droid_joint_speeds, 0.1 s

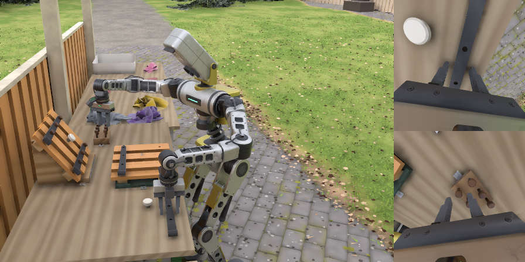R joints 75 70 -63 103 88 -103 1, 416 -365 110, 0 0 -100, 52 -85 0, 36. L joints 73 55 -74 75 80 -90 -101, 509 386 15, 0 0 -100, -87 49 0, 48. Torso joints 372. Base. Camera 1168 1409 818, -56 -74 -37, -80 61 1

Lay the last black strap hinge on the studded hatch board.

[0.00, 0.00, 0.00, 0.00, 0.00, 0.00, 0.00, 0.67, -0.01, 0.00, 0.00, 0.00, 0.00, 0.02, 0.00, 0.56, 0.000, 0.000, 0.000, 0.00]
